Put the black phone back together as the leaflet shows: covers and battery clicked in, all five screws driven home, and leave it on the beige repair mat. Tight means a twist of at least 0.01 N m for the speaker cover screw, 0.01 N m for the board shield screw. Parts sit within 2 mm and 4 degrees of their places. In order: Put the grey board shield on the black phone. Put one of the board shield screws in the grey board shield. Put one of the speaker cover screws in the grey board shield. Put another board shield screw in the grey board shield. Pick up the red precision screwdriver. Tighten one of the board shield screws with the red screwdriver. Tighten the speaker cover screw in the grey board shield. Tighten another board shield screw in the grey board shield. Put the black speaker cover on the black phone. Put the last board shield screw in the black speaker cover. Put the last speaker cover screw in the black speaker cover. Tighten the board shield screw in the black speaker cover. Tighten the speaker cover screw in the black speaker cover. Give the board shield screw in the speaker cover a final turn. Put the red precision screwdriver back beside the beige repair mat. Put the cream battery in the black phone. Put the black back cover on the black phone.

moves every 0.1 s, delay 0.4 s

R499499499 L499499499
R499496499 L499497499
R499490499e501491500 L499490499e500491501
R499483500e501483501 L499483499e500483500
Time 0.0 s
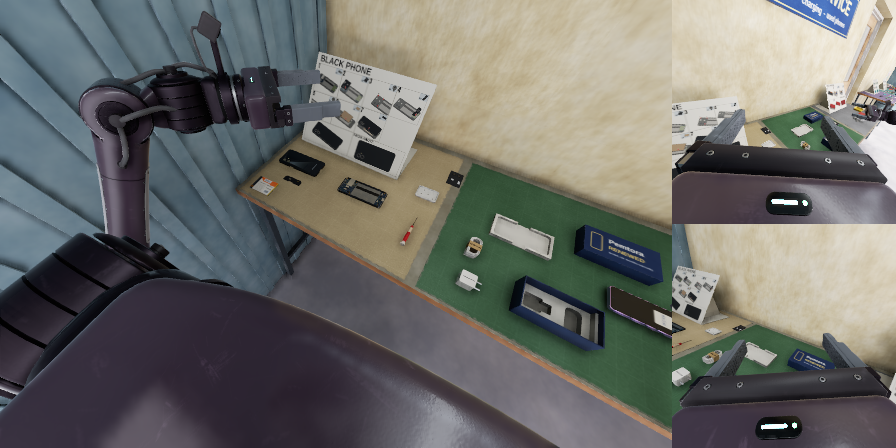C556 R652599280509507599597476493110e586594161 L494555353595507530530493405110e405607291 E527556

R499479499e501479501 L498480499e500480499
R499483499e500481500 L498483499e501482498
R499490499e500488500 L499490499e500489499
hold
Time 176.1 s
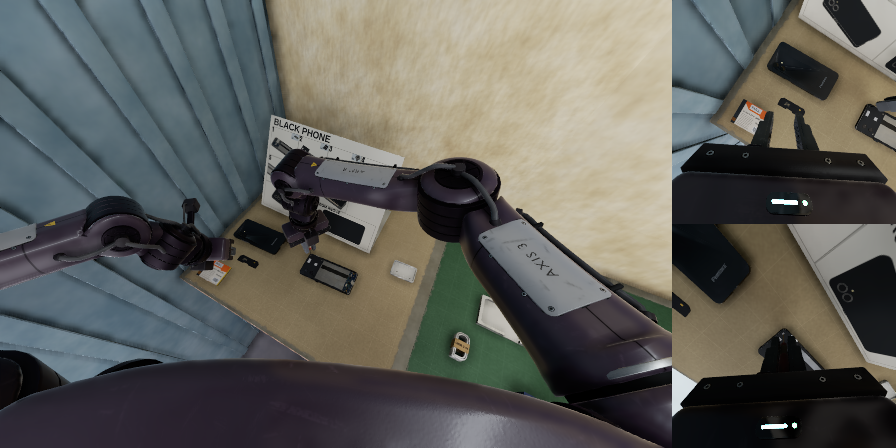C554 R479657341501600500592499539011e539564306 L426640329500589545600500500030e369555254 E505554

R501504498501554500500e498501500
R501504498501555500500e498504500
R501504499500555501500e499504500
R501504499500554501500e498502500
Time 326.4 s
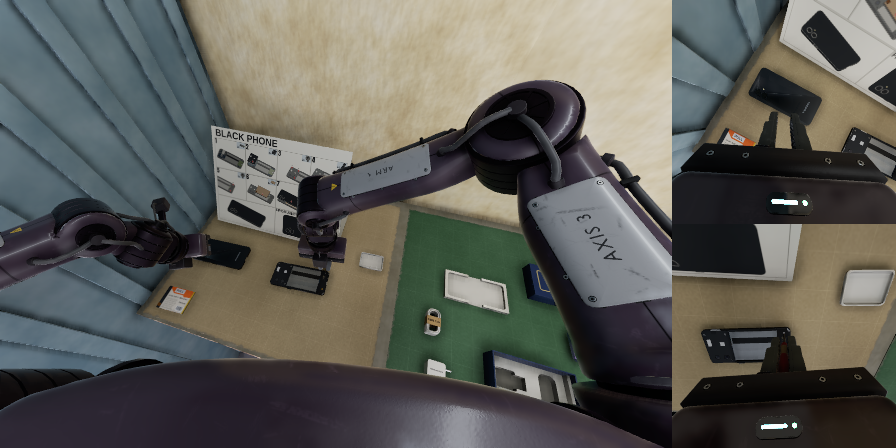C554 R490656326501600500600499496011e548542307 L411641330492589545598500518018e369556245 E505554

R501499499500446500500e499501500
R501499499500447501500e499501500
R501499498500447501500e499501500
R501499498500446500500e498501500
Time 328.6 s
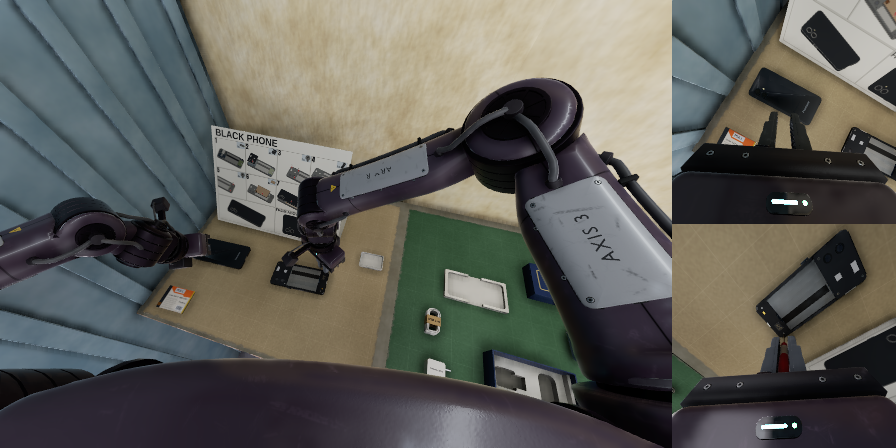C554 R490657326500600500430500571011e547542308 L411640330492589545598500518018e369556245 E505554

R502504499500555500500
R502504499500555500500
R502504499500554500500
R502504499500554500500
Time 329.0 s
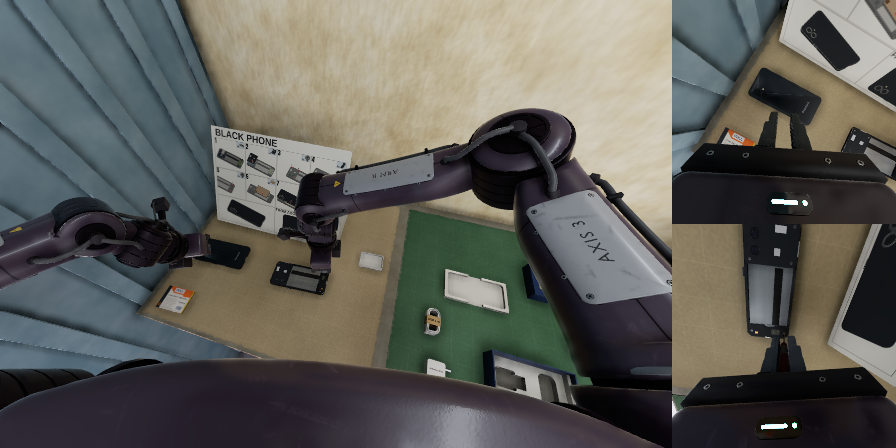C554 R490657326500600500513500599011e551549309 L411640330492589545598500518018e368556245 E505554

R502504499500555500500
R502504499500555500500e501511499
R502504499500554500500e500506499
R502504499500554500500e498502500
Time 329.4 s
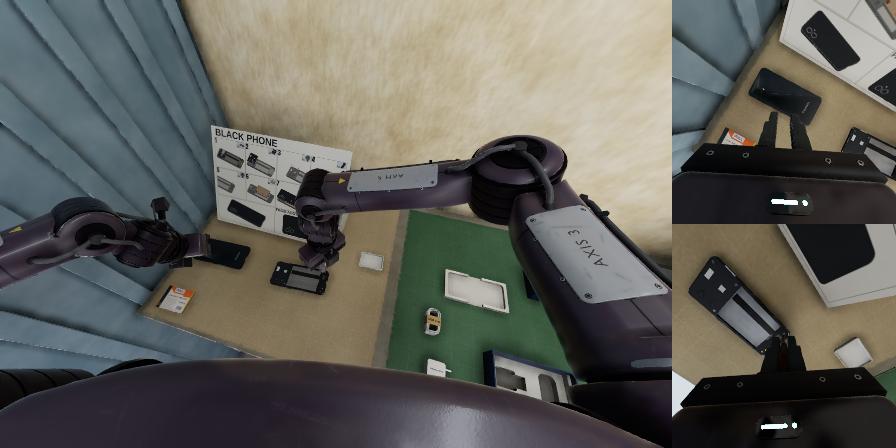C554 R490657326500600500582500558011e555557309 L411640330492589545598500518018e369556245 E505554

R502504498500555500500e498504500
R502504498500554499500e497502500
R502504498500554500500e499501500
R502504498500554500500e498504500
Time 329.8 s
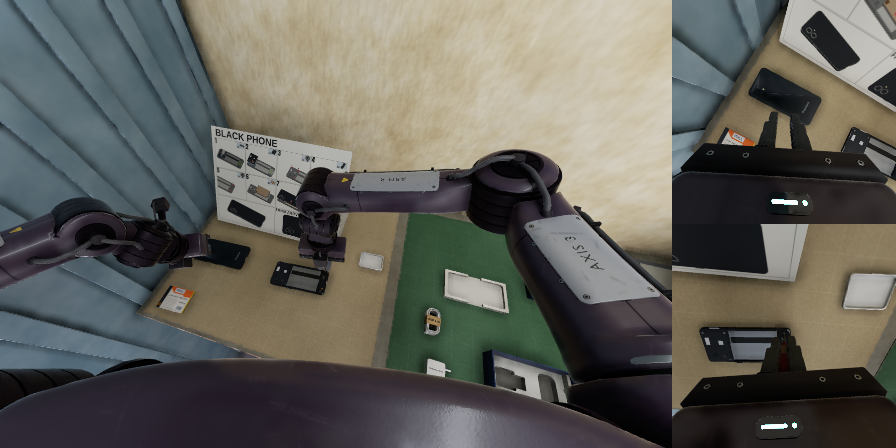C554 R490657326500600500598500479011e556562309 L411641330492589545598500518018e368556245 E505554

R502504498500554500500e498502500
R501504498500555500500e497503500
R501504498500555500500e497503500
R501504498500554500500e497503500
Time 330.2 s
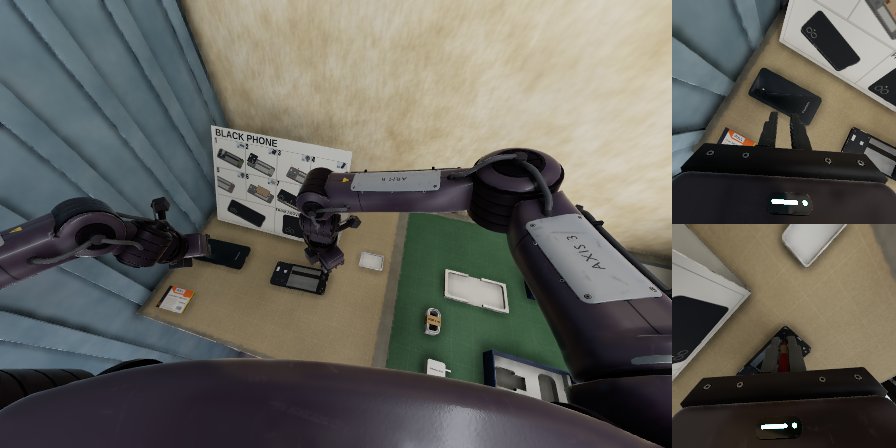C554 R490657326500600500559500419011e557562309 L411640330492589545598500518018e369556245 E505554

R501504498500554500500e498502500
R501504498500555500500e500507499
R501504499500554500500e500505499
R501504499500550501500e501506499
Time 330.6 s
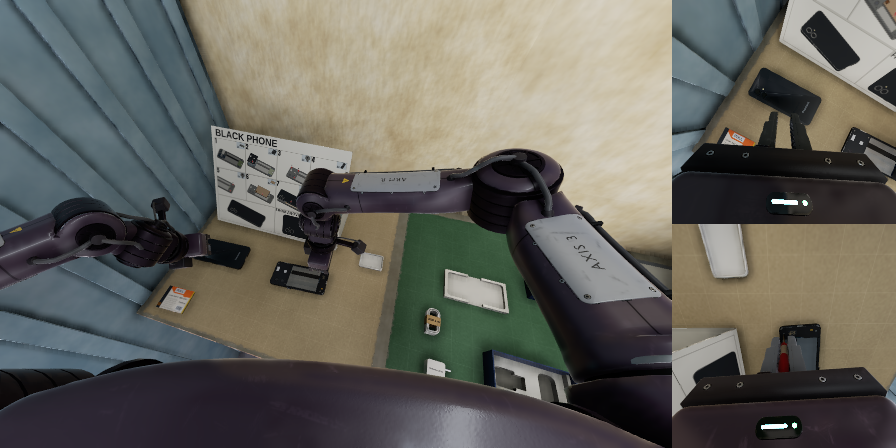C554 R490657326500600500481500402011e557562309 L411641330492589545598500518018e368556245 E505554

R501504499500532500500
hold
R501504499500502500500
hold
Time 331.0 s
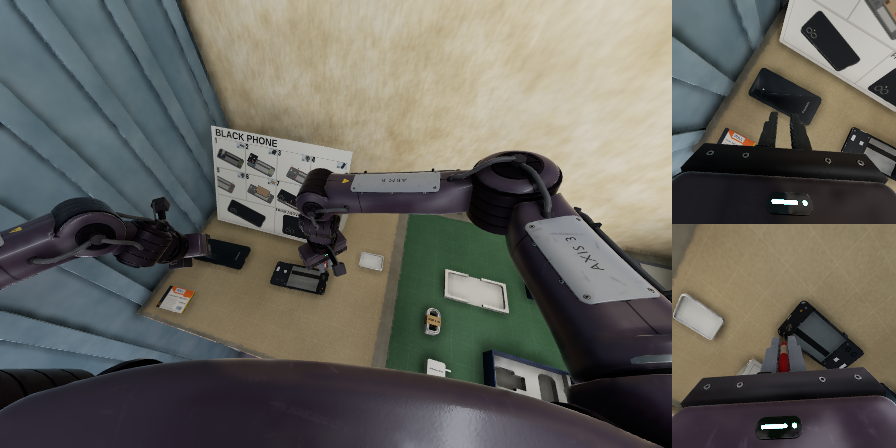C554 R490657326500600500415500447011e557563308 L411640330492589545598500518018e369556245 E505554

R502503499
R502500499
R502497499500497500500
R501496499500478500500
R501497499500457501500
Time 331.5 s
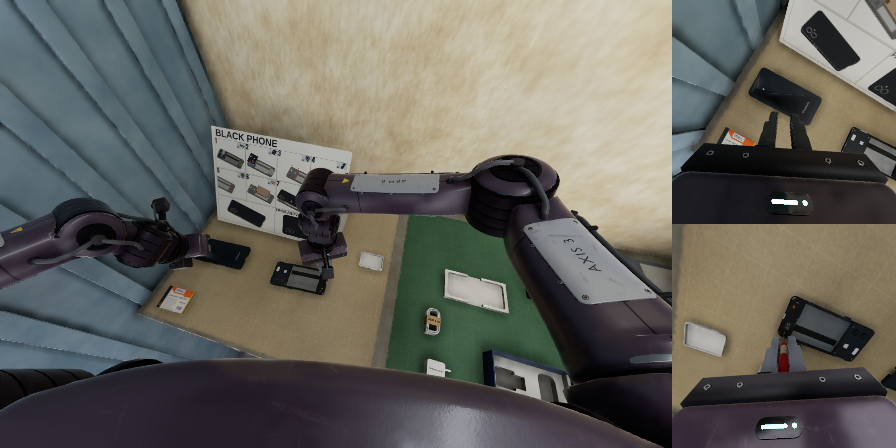C554 R490657326500600500404500473011e557564308 L411641330492589545598500518018e368556245 E505554

R501499498500448500500e495484501
R501499499500447500500
R501499500500446500500
R501499500500447500500e491484500
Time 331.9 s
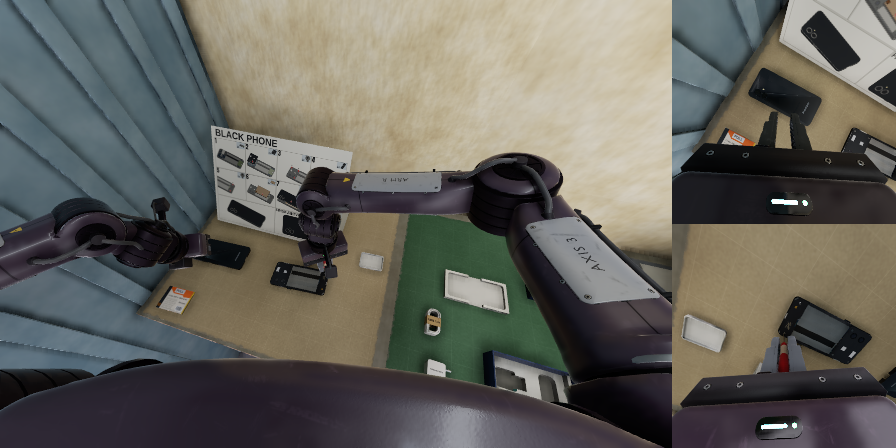C554 R490657325500600500406500467011e557563308 L411641330492589544598500518018e369556245 E505554

R501499499500447501500
R501499499500447501500e490483499
R501500499500446500500
R501499499501446500500
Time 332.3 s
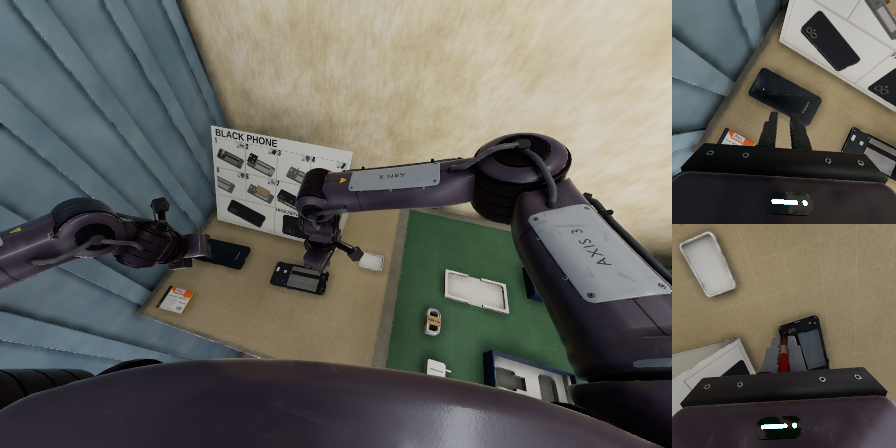C554 R491656326500600499467500406011e555556309 L411640330492589545598500518018e369556245 E505554

R501499499500447501500e487482497
R501499500500447500500
R500499499500446500500e492493498
R500499499500447501500e501504501
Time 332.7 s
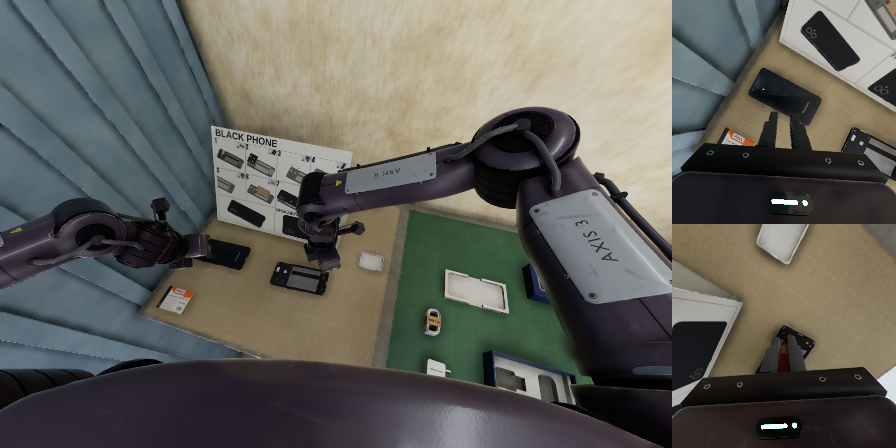C554 R490656326501600499547499412011e551548308 L411641330492589545598500518018e368556245 E505554

R501500500500447501500e501504501
R501500499500447500500e498501500
R500500498500446500500e498501500
R500499498500446500500e498501500
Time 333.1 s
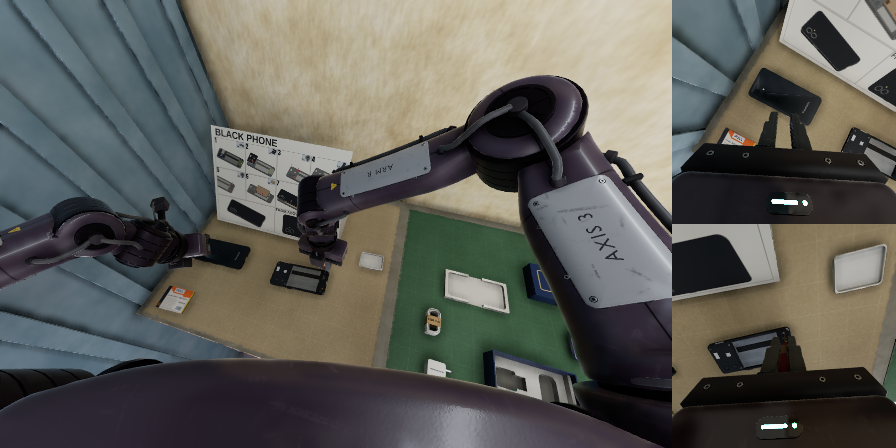C554 R490656326501600500594499465011e547541307 L411640330492589545598500518018e369556245 E505554

R500499498500447500500e499501500
R501499499500447501500e499501500
R501499499500447501500e500500500
R501499498500447500500e499501500
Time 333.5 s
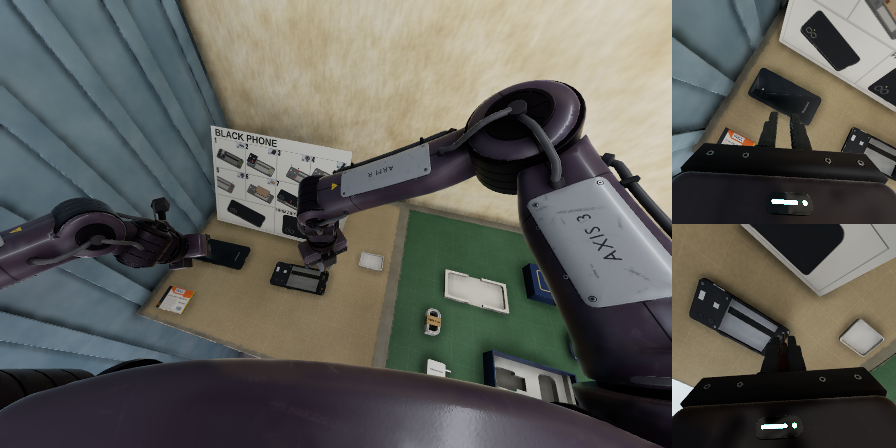C554 R490656326500600500584500554011e548542307 L411641330492589545598500518018e368556245 E505554

R501499498500446500500e498502500
R501500499500446500500e498500500
R501500499500447500500e499500500
R501499498500450500500
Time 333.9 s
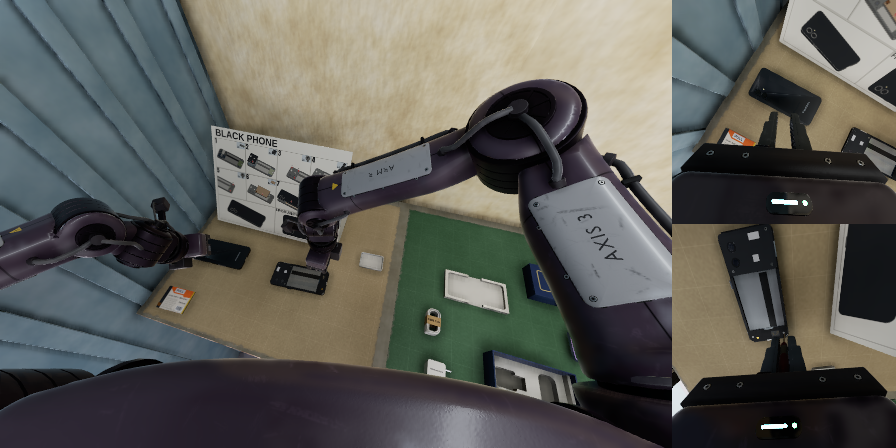C554 R490656326500600500517500598011e548542307 L411641330492589545598500518018e369556245 E505554

R501500498500469500500
hold
R501500499
R501500499500500501500
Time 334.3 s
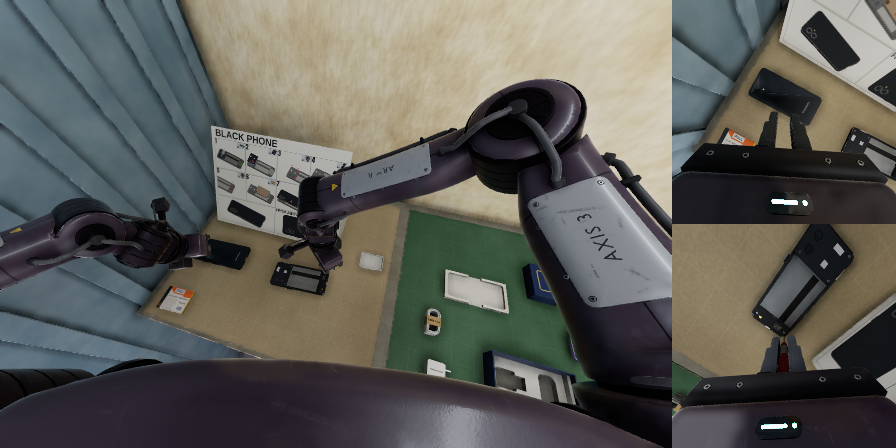C554 R490656326500600500447500585011e548542307 L411641330492589545598500518018e369556245 E505554

hold
hold
hold
R501502499
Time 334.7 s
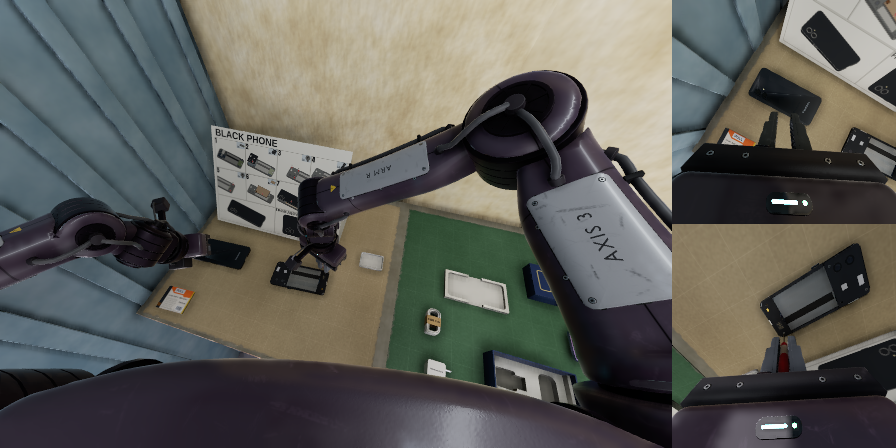C554 R490656326500600500420500560011e546540307 L411640330492589545598500518018e369556245 E505554

R501505499500504500500
R501504499500523500500
R501504499500543500500
R501504499500552500500
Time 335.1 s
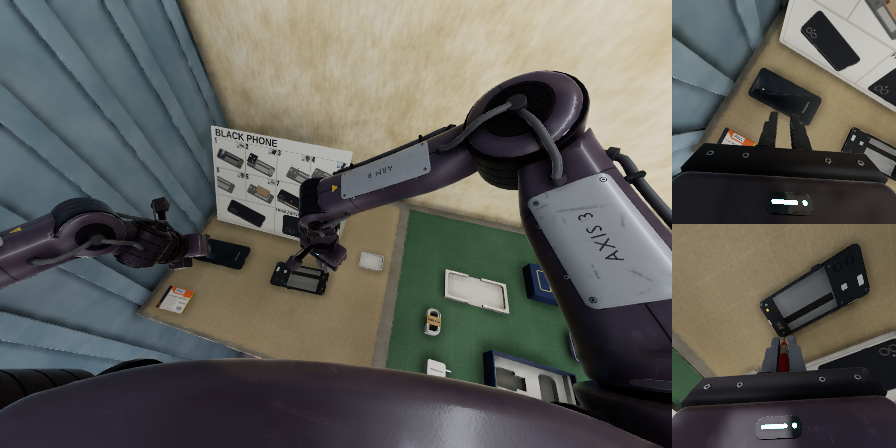C554 R490657326499600500420500560011e547540307 L411640330492589545598500518018e369556245 E505554

R501504499500554500500
R501504499500554500500
R502504499500554500500
R502504499500554500500
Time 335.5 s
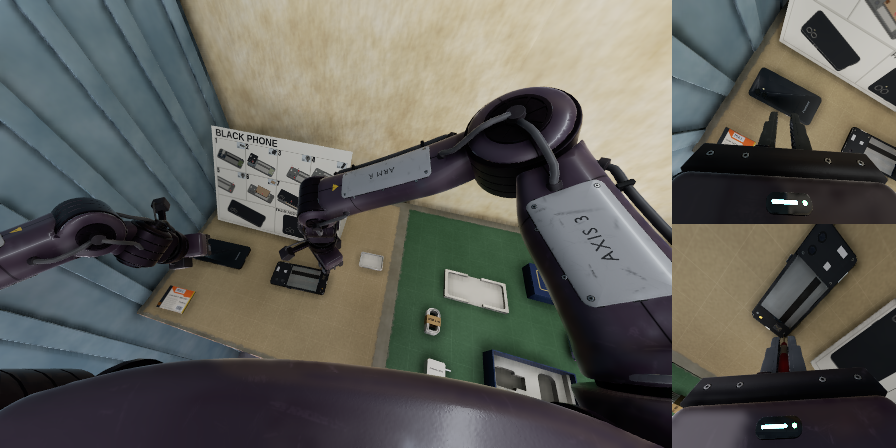C554 R490657326500600500453500588011e548544308 L411641330492589545598500518018e369556245 E505554

R502504499500554500500
R502504499500555500500
R502504499500555500500
R502504499500554500500
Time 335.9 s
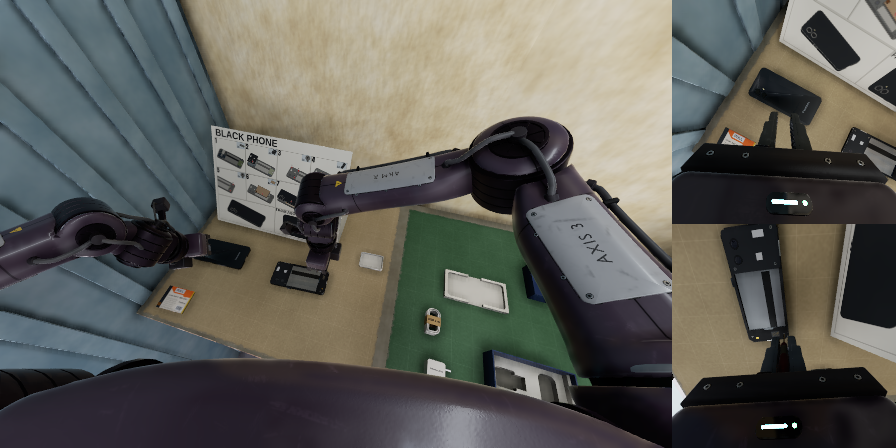C554 R490657326500600500523500597011e553552309 L411641330492589545598500518018e369556245 E505554

R502504499500554500500e500511499
R502504499500555500500e500505499
R502504498500555500500e498502500
R502504498500554500500e498504500
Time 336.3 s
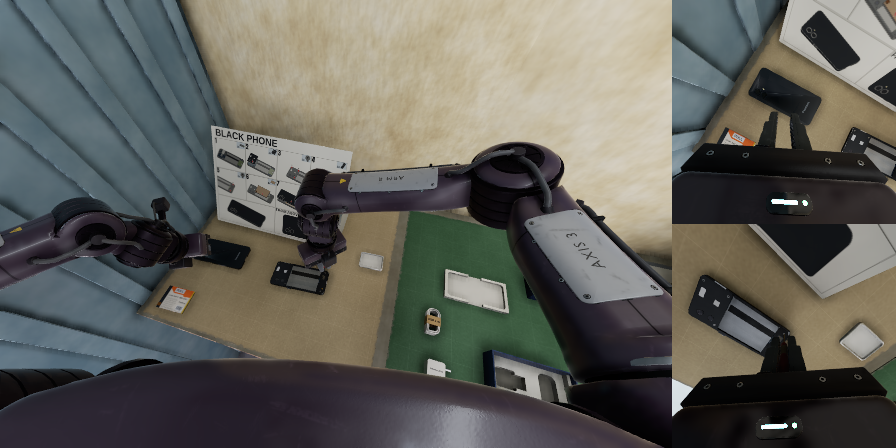C554 R490657326500600500587499549011e555560309 L411641330492589545598500518018e369556245 E505554

R502504498500554500500e498503500
R502504498500554500500e497504500
R501504498500554500500e497501500
R501504498500554500500e497501500
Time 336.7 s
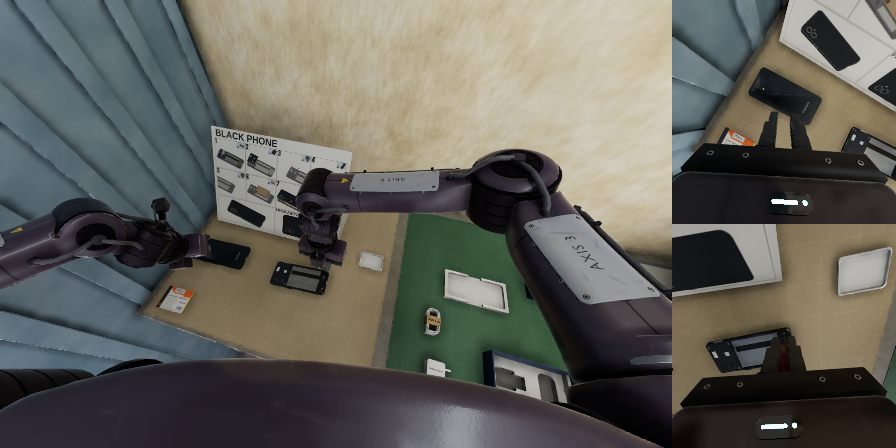C554 R490657326500600500595500468011e556562309 L411641330492589545598500518018e368556245 E505554

R501504498500554500500e500504499
R501504498500555500500e500504499
R501504498500555500500e498503500
R501504498500554500500e498502500
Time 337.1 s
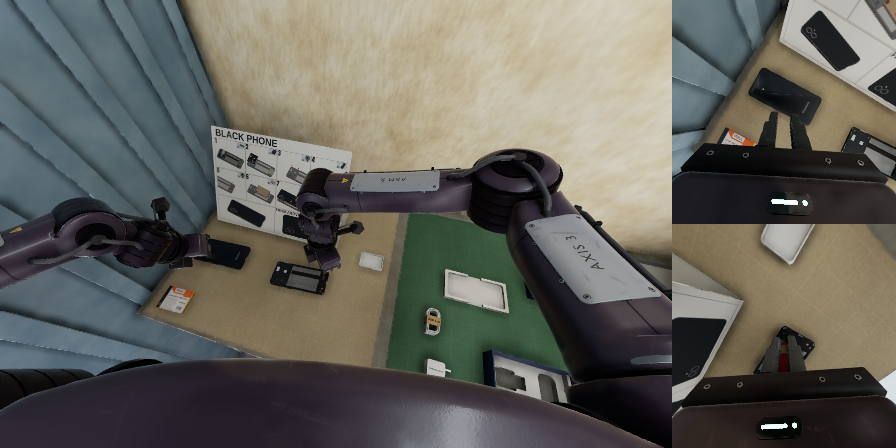C554 R490657326500600500532500405011e556562309 L411641330492589545598500518018e368556245 E505554

R501504499500554501500e499505500
R501504499500554501500e501504499
R501504499500551500500e499505499
R501504499500531500500
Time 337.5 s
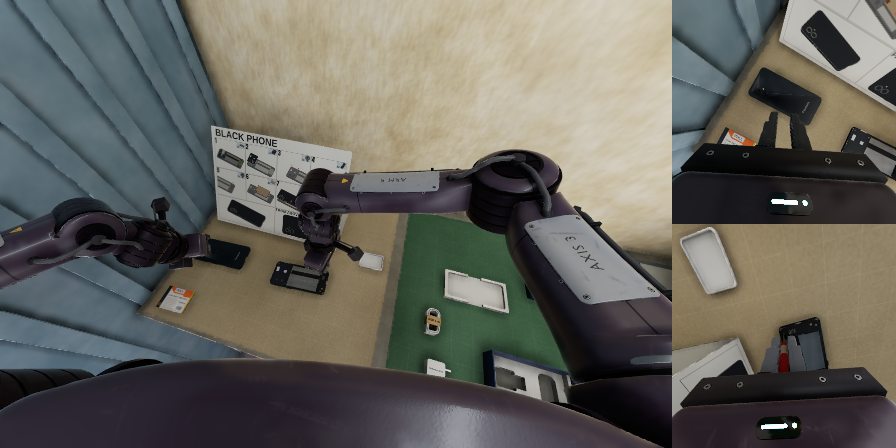C554 R490657326501600500461500408011e556562309 L411641330492589545598500518018e368556245 E505554

R501504499500511500500
hold
hold
R501500499
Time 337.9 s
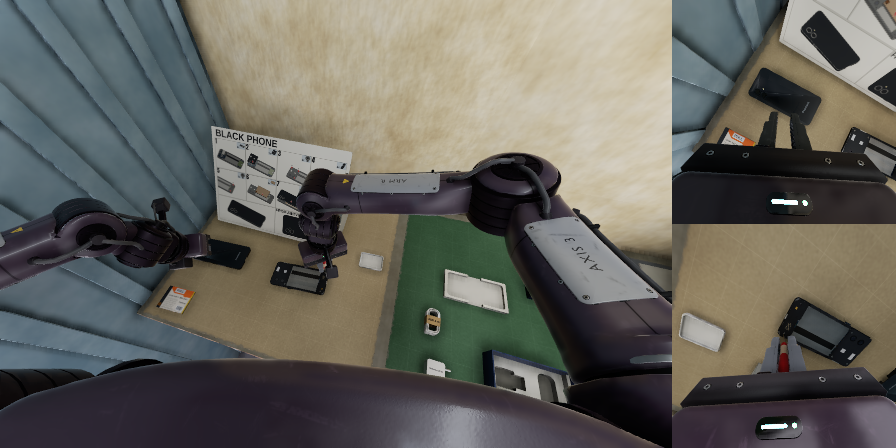C554 R490657326500600500405500469011e557563309 L411641330492589545598500518018e368556245 E505554

R501497499500496500500
R501497499500477500500
R501497498500457501500
R501498498500449501500e494484502
R502499499500447500500
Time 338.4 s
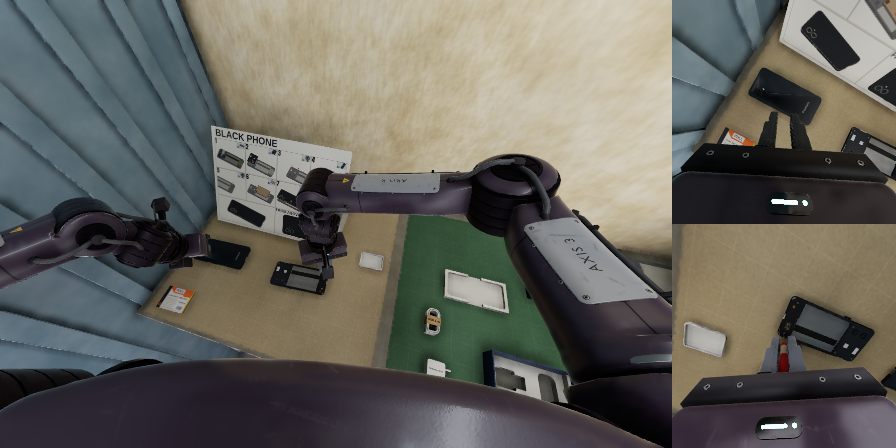C554 R490657326500600500404500473011e557564308 L411641330492589545598500518018e368556245 E505554

R501499500500446500500
R501499500500447500500e490483500
R501499500501447500500
R501499499501447501500
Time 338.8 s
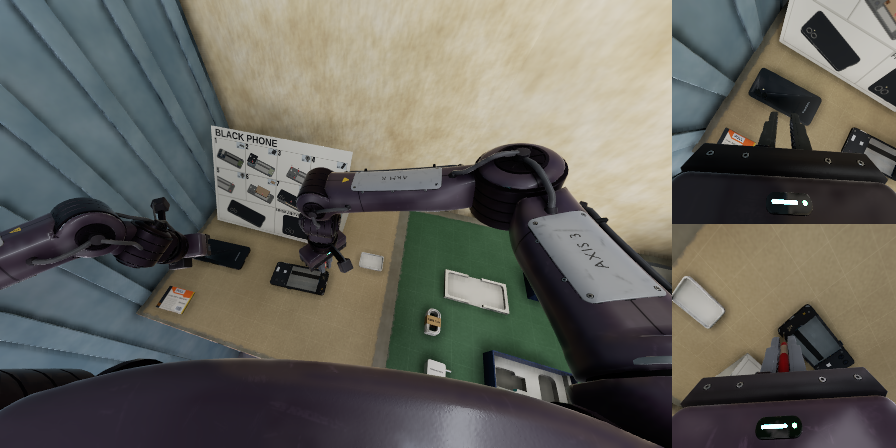C554 R490656325500600499432499427011e556559308 L411640330492589545598500518018e369556245 E505554

R501499499500447501500e491483499
R501499499500446500500
R501500499500446500500
R500500499500447500500
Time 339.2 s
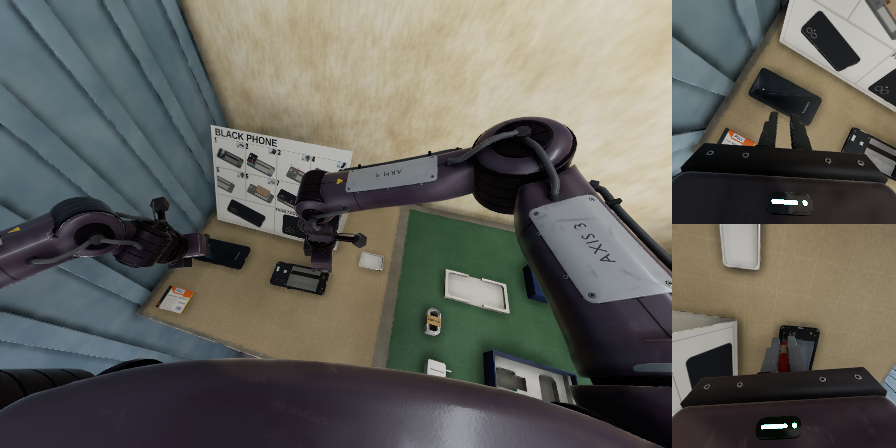C554 R490656326501600500508500400011e553551309 L411640330492589545598500518018e369556245 E505554

R500499500500447500500e493493498
R501499499500446501500e497499499
R502499499500447501500e500501500
R501499499501447500500e501504501
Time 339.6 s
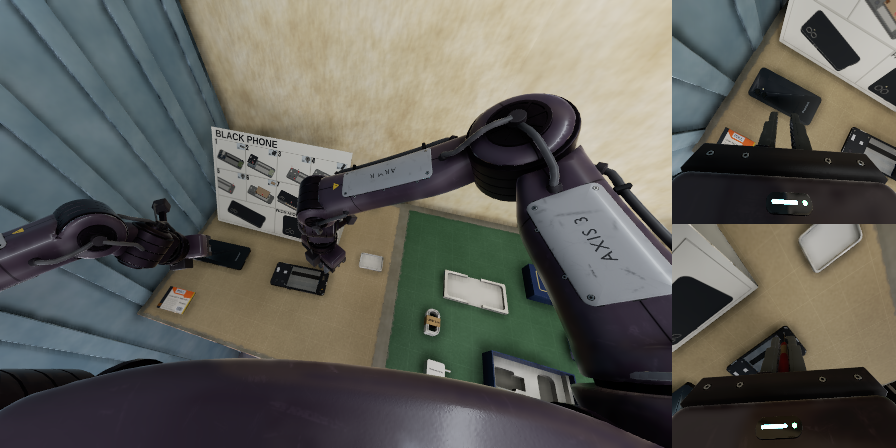C554 R490657326501600499579499438011e549545308 L411641329492589544598500518018e369556245 E505554

R500500499501446500500e497502500
R500500498500446500500e498501500
R500499498500447500500e499501500
R501499499500447500500e499502500
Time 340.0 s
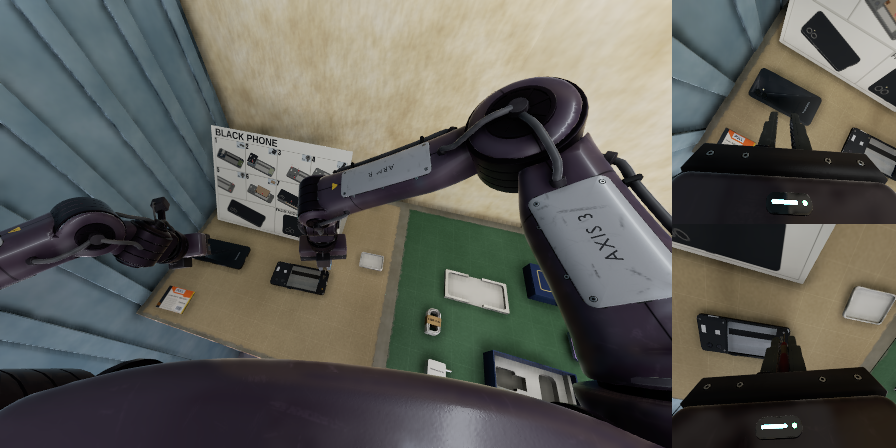C554 R490656326500600500599500516011e548541307 L411640330492589545598500518018e369556245 E505554

R501499499500446500500e499501500
R501499498500447500500e498500500
R501499498500447500500e498501500
R501500498500446500500e498502500
